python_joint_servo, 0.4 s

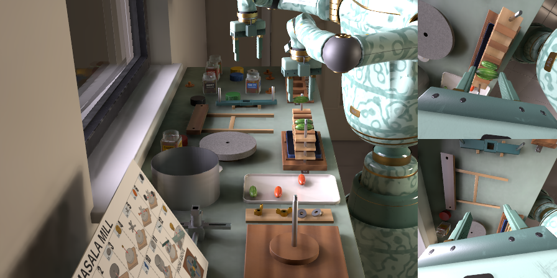R joints 97 68 -77 122 140 -125 9, 399 -303 251, 0 1 -100, -100 1 0, 71. L joints 99 14 -90 116 126 -109 35, 344 2 193, -1 0 -100, -98 22 1, 51. Torso joints 319. Base. Camera 1072 1487 774, -26 -88 -40, -95 29 -4
right.servo_j([1.690, 1.183, -1.339, 2.136, 2.448, -2.175, 0.160])
right.gripper.move(0.071)
left.servo_j([1.720, 0.246, -1.573, 2.031, 2.203, -1.905, 0.604])
left.gripper.move(0.051)
torso.move(0.319)
base.move(0.000, 0.000, 0.000)

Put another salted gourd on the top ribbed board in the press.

right.servo_j([1.690, 1.184, -1.338, 2.137, 2.448, -2.174, 0.160])
left.servo_j([1.592, 0.156, -1.617, 2.023, 2.053, -1.884, 0.503])
left.gripper.move(0.049)
